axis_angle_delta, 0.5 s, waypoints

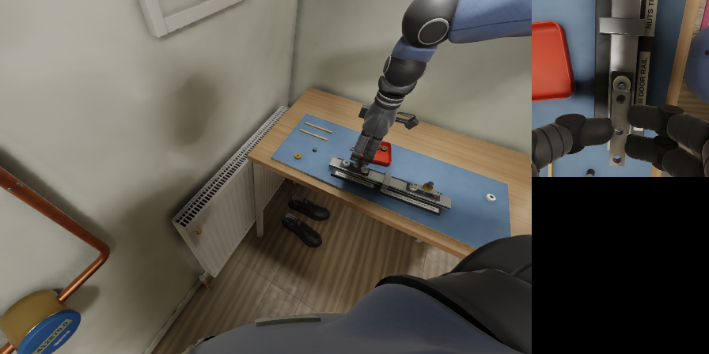R 528 -424 111, 1 0 -100, -73 68 -1, 10, tips 0 -18 158, 15 14 160, -15 14 159. Base. Camera 139 -15 607, 60 -17 -78, -26 -96 1

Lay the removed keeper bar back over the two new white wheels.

position: 0.0 0.2 -1.0; rotation: -0.67 0.74 0.06 0.7; gripper: 0.0; thumb: 0.0 0.7 -0.4; index: 0.0 -0.7 -0.3; middle: 0.0 -0.6 -0.3
base: 0.0 0.0 0.0
